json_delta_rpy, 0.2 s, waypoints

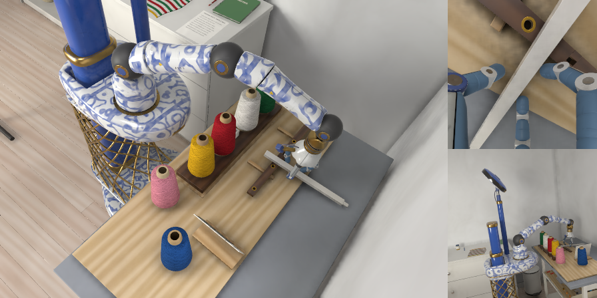R 625 177 843, -15 -1 -99, -17 98 2, 49, tips 0 -33 146, 29 16 146, -28 17 146. Base. Camera 787 -479 1794, -33 47 -82, 75 66 8

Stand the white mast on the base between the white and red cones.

{"arm": {"position": {"x": -0.1, "y": 0.3, "z": -1.2}, "rotation": {"roll": 0.0, "pitch": -0.1, "yaw": 0.0}, "thumb": {"thumb_x": 0.0, "thumb_y": -0.2, "thumb_z": -0.2}, "index": {"index_x": 0.3, "index_y": 0.2, "index_z": 0.1}, "middle": {"middle_x": -0.3, "middle_y": 0.3, "middle_z": 0.1}}, "base": {"forward": 0.0, "left": -0.1, "turn_left": 0.0}}
